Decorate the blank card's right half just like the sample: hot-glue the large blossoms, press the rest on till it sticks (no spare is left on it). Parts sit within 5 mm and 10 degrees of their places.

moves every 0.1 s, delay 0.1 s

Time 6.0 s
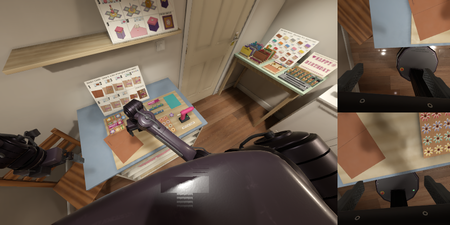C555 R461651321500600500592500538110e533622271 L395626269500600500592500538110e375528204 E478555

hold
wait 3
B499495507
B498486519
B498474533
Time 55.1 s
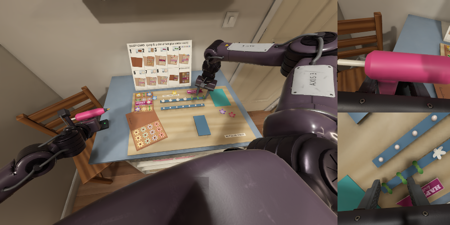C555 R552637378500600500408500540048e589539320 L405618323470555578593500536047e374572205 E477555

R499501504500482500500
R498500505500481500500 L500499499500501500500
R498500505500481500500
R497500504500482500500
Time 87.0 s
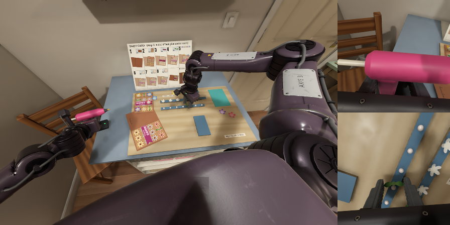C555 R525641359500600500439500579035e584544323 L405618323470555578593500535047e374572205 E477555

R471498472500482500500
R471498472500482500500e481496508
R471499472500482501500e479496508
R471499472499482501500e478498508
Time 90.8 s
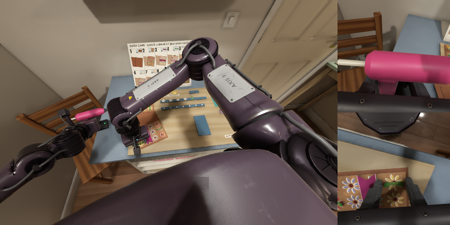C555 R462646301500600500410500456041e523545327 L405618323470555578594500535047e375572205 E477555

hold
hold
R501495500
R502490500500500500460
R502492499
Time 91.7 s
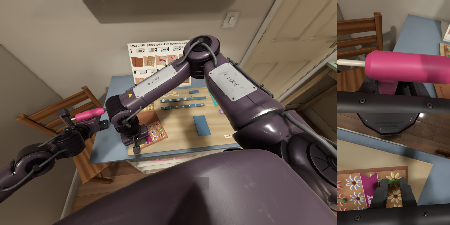C555 R462644301500600500410500456015e523544327 L405618323470555578594500535047e375572205 E477555

hold
hold
R501500499
R501504499
R500507500
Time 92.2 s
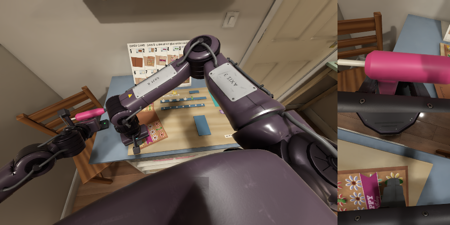C555 R462644300500600500410500456000e523544327 L405618323470555578594500535047e375572205 E477555

R500507500
R501506500
R502505500
R502506500
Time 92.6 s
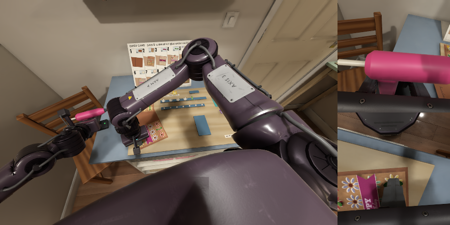C555 R461646301500600500410500456000e522545327 L405618323470555578594500535047e375572205 E477555

hold
hold
hold
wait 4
R502498500
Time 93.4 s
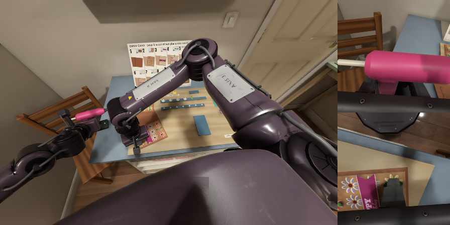C555 R461647301500600500410500456000e522546327 L405618323470555578594500535047e375572205 E477555

R503491501500501500540
R509484507500507501540
R516481513500514501540e521488506
R523487520500518500540
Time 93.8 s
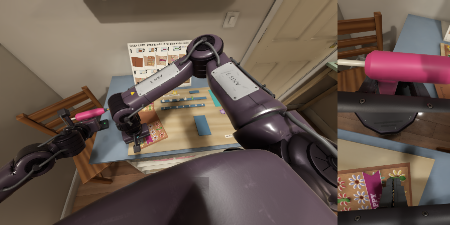C555 R465641304500600500406500466016e528542329 L405618323470555578594500535047e375572205 E477555

R527494525500518500531
R528497526500518500500
R527497526500518500500
R527496526500518500500
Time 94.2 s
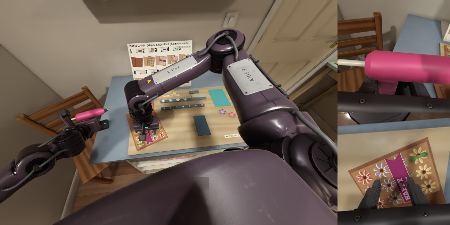C555 R475640314500600500401500490047e539542331 L405618323470555578594500535047e375572205 E477555

R527496526500518500500
R527497526500518500500
R527497526500518500500
R528497527500518500500e526499497
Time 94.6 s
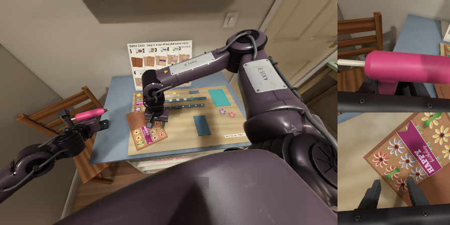C555 R488638327499600500402500521047e557542331 L405618323470555578594500535047e375572205 E477555

R527498526500518500500e524497496
R527499526500518500500
R527499526500518499500
R527499526500518499500
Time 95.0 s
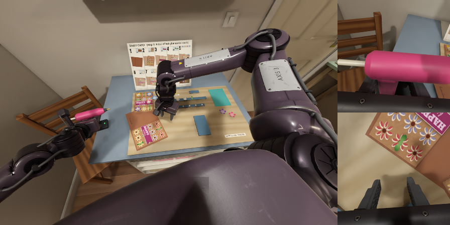C555 R499637339500600500412500547047e568541329 L405617323470555578594500535047e374571205 E477555

R527500526501518500500
R527500526501518500500
R527500526500518500500
R527501526500518500500
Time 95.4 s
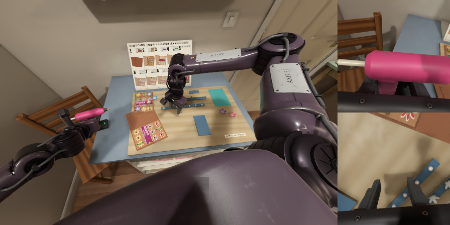C555 R509637350500600500426500567047e574542327 L405617323470555578594500535047e374571205 E477555

R527501526500518500500
R527501525500518500500e507499497
R527502525501518500500
R527502526501518500500
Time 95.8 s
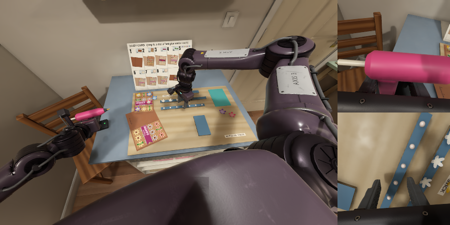C555 R521638362500600500448500585047e580543325 L405618323470555578594500535047e374572204 E477555

R526502526500518500500
R526501526500518500500
R526502525500518500500
R523501522501516500500
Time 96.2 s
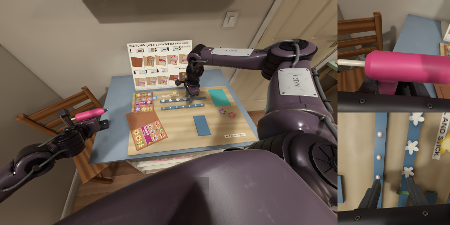C555 R534640375499600499477500597047e582545324 L405618323470555578594500535047e374571204 E477555

R517500516501512500500
R509500508500506500500
R503500502
hold
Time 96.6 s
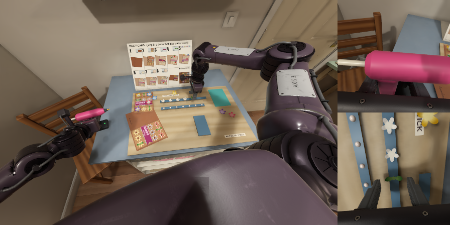C555 R539640380499600500488500599047e582546324 L405618323470555578594500535047e374571204 E477555

hold
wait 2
R499499498
hold
hold
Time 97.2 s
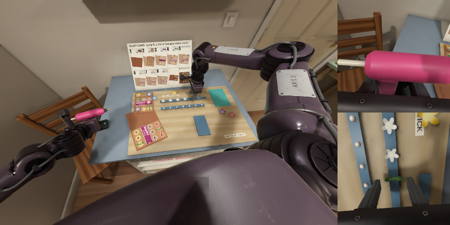C555 R538640380499600500488500599047e582546324 L405618323470555578594500535047e374571204 E477555

hold
R501503499
R501508499500500499500
R501511499
R500510499
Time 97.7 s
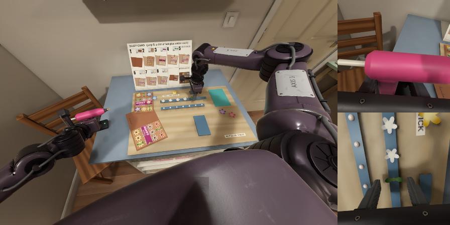C555 R539642380500600500488500599047e581547325 L405618323470555578594500535047e374571204 E477555

R500506499
hold
hold
R501498499501500500485
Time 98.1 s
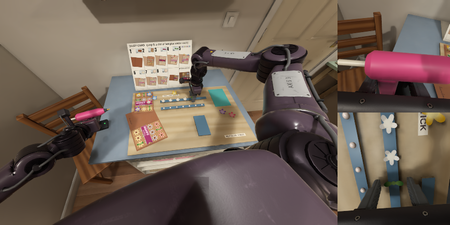C555 R539645380500600500488500599047e580548325 L405618323470555578594500535047e374571204 E477555

hold
R500499499
hold
hold
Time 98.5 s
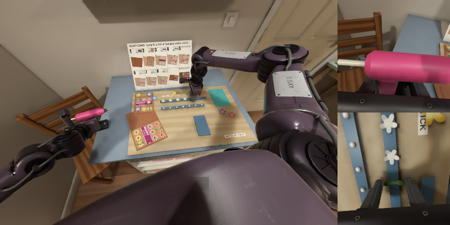C555 R539645380500600500488500599036e581548325 L405618323470555578594500535047e374571204 E477555

hold
R500499499500500500496
hold
hold
R500494499
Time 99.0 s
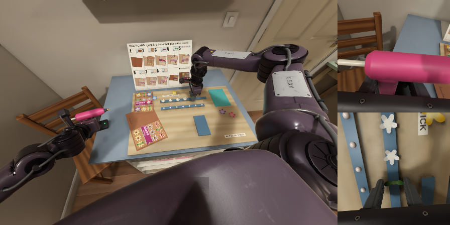C555 R539645380500600500488500599035e581548325 L405618323470555578594500535047e374571204 E477555

R498489497
R485490487500498500500
R471494476500496500500e492496503
R462495469500495500500e491495504
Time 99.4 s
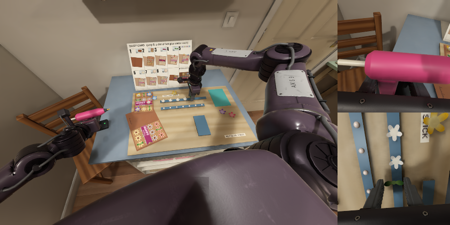C555 R534642376500600500486500599035e581547325 L405617323470555578594500535047e374571204 E477555

R459495467500495500500e488496505
R458496466499494500500
R459497465499494500500
R459498466500494501500e475495508
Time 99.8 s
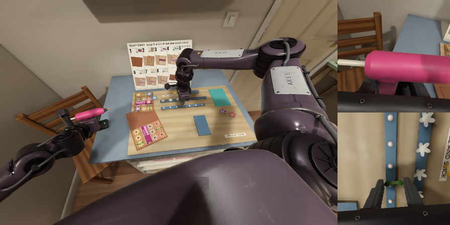C555 R516639362500600500477500597035e577545327 L405617323470555578594500535047e374571205 E477555

R459499466500494501500e472492508
R459499466500494500500e469496508
R459500466500494500500e467501507
R459501466499494500500e466503506
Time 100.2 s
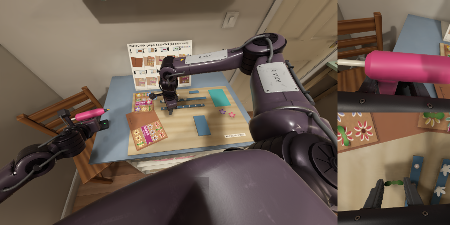C555 R495640346500600501467500595035e562543331 L405618323470555578593500535047e374572205 E477555

R459502466499495501500e462503504
R460502467500495501500
R462502468500494500500e460497500
R470502474500495500500e465496498
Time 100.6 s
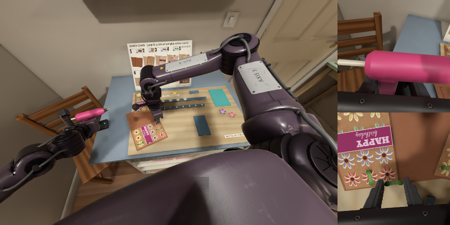C555 R477641331500600500459500591035e545544332 L405618323470555578593500535047e375572204 E477555

R479502483500497501500e475497497
R490501491e487500498
Re497503500
hold
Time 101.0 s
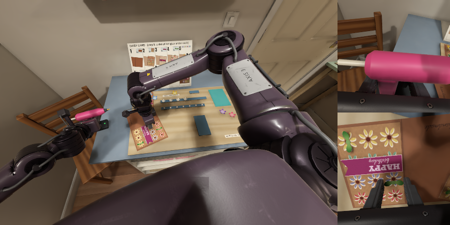C555 R471642326500600500457500590035e540543331 L405618323470555578594500535047e375572205 E477555

hold
hold
hold
hold
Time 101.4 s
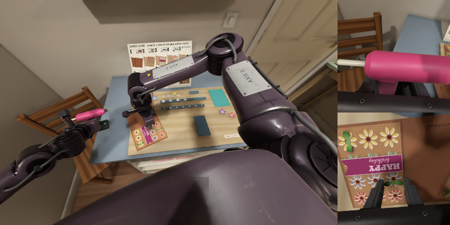C555 R471642326500600500457500590035e539544331 L405618323470555578594500535047e375572205 E477555

R502500500
hold
R502499500
hold
hold
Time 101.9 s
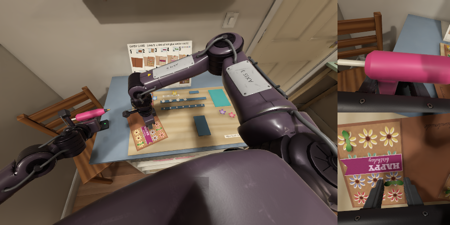C555 R471642327500600500457500590035e540544331 L405618323470555578594500535047e375572205 E477555

R502505499500499499500
R502510499
R501510499
R501508499501500500510
